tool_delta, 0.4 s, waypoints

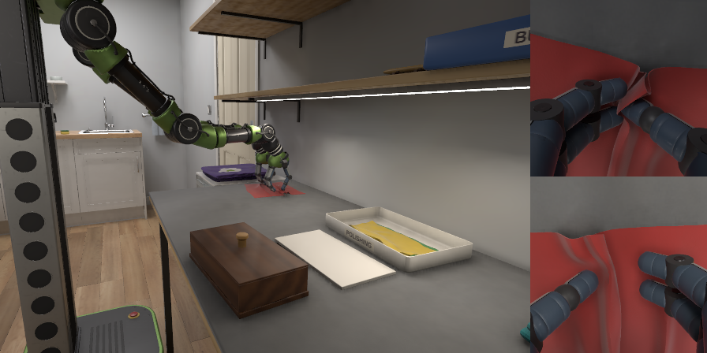R 57 318 1341, -1 100 0, -93 -1 -37, 29, tips 0 -24 146, 12 23 146, -12 23 146. L 1 331 1507, -1 100 -1, 92 1 40, 0, tips 0 10 144, 12 -3 146, -12 -2 146. Base. Camera 1147, 0 20 98, 100 -1 0

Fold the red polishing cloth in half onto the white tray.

R500502510500500500501t500500500i500500500m500500500 L501500502500500500500t500478488i500517491m500517490 B500500500
